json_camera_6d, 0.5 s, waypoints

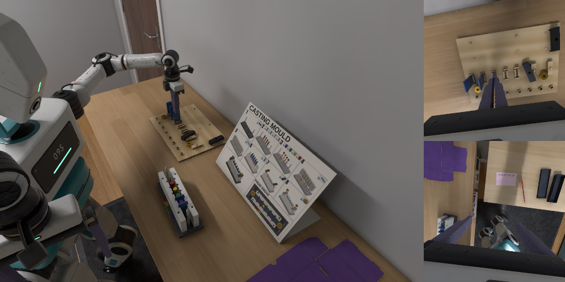R -270 241 492, 0 75 67, -85 35 -39, 128. L -172 -151 1265, 0 75 66, 51 57 -64, 5. Base. Camera 822, 0 -75 -67
{"right": {"position": [-0.270, 0.241, 0.492], "rotation": [0.524, 0.569, -0.634, -0.852, 0.346, -0.393], "gripper": 0.128}, "left": {"position": [-0.172, -0.151, 1.265], "rotation": [0.861, -0.339, 0.379, 0.508, 0.572, -0.644], "gripper": 0.005}, "base": [0.000, 0.000, 0.000]}

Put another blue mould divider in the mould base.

{"right": {"position": [-0.270, 0.241, 0.492], "rotation": [0.524, 0.568, -0.635, -0.852, 0.345, -0.394], "gripper": 0.128}, "left": {"position": [-0.170, -0.168, 1.240], "rotation": [0.861, -0.339, 0.379, 0.508, 0.571, -0.645], "gripper": 0.000}, "base": [0.000, 0.000, 0.000]}
